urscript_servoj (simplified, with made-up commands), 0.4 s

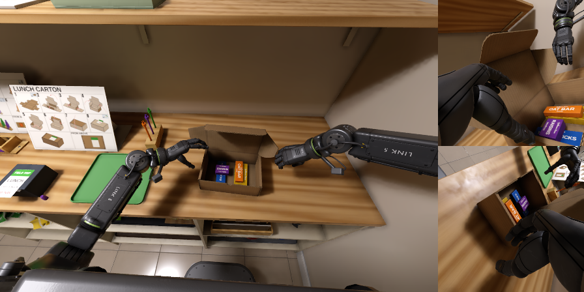R joints 101 63 -125 110 -76 37 117, 468 -231 132, 27 -14 -95, -3 99 -15, 32, tips 12 17 104, 18 62 106, 4 62 106, -10 62 102, -23 64 92. L joints 7 32 -15 106 -84 46 135, 480 97 147, 18 -69 -70, -55 52 -65, 79, tips 13 6 104, 18 -85 105, 3 -85 105, -10 -85 102, -23 -82 89. Torso joints 847. Base. Head 3 50. Camera 130 4 632, 64 3 -77, 5 -100 0
right: servoj([1.7706, 1.1002, -2.1735, 1.9280, -1.3218, 0.6453, 2.0442])
right: rq_move(154)
right: set_thumb([0.012, 0.017, 0.104])
right: set_index([0.018, 0.062, 0.106])
right: set_middle([0.004, 0.062, 0.106])
right: set_ring([-0.010, 0.062, 0.102])
right: set_little([-0.023, 0.064, 0.092])
left: servoj([0.1147, 0.5570, -0.2567, 1.8543, -1.4629, 0.7951, 2.3569])
left: rq_move(6)
left: set_thumb([0.013, 0.006, 0.104])
left: set_index([0.018, -0.085, 0.105])
left: set_middle([0.003, -0.085, 0.105])
left: set_ring([-0.010, -0.085, 0.102])
left: set_little([-0.023, -0.082, 0.089])
set_torso([0.847])
set_base([0.000, 0.000, 0.0000])
set_head([0.0533, 0.8721])

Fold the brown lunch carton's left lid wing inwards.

right: set_thumb([0.013, 0.017, 0.105])
right: set_little([-0.023, 0.063, 0.092])
left: servoj([-0.0044, 0.5019, -0.1283, 1.8313, -1.2758, 0.7383, 2.3905])
left: set_thumb([0.013, 0.007, 0.104])
left: set_index([0.018, -0.084, 0.105])
left: set_ring([-0.011, -0.085, 0.102])
left: set_little([-0.024, -0.085, 0.087])
set_base([0.000, 0.000, 0.0004])
